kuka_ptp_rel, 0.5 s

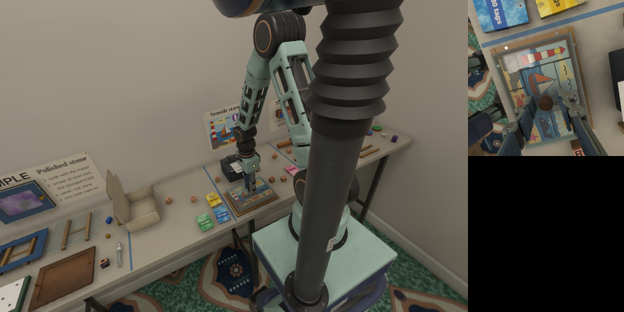R joints 6 30 9 129 -13 22 -76, 396 10 858, 0 -1 -100, 100 -1 0, 38. Torso joints 379. Base. Camera -217 312 1519, 76 -30 -58, -44 -89 -11

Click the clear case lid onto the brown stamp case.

PTP_REL {A1 2.64, A2 -7.06, A3 2.95, A4 0.94, A5 2.32, A6 6.15, A7 -2.07}
